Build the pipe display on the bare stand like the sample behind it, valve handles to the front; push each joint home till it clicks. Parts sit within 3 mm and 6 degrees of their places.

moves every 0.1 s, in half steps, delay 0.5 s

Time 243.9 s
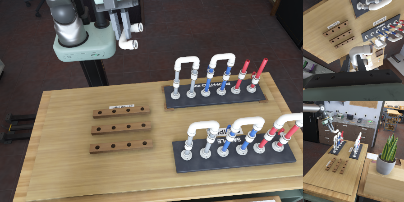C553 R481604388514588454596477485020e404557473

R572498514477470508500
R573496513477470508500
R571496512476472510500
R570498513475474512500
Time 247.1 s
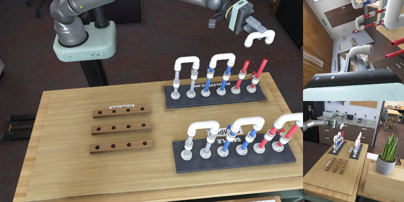C553 R593623408555506417510599514020e472610476

R500516500
R498506499
hold
hold
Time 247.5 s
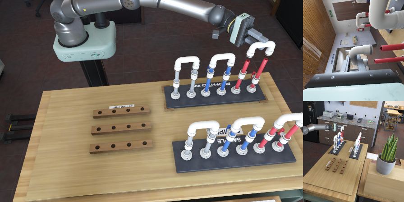C553 R598634409557499418500600499020e477621478

hold
hold
hold
hold
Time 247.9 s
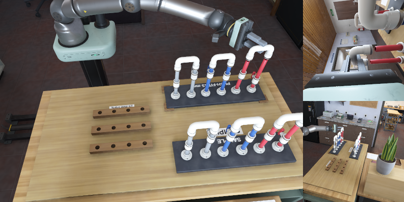C553 R598636409557499418500600499020e477623477

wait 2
R498506499
R498512499500502500500
R499518497
R500522500
R500528500
R500534500502500501500
R500536500503500504500
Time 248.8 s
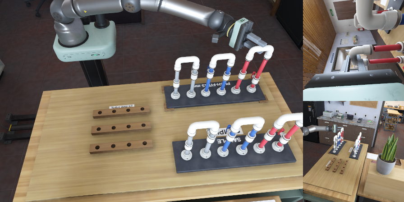C553 R598637409556499417500600499020e477623477

R500540500507500504500
R500542500
hold
hold
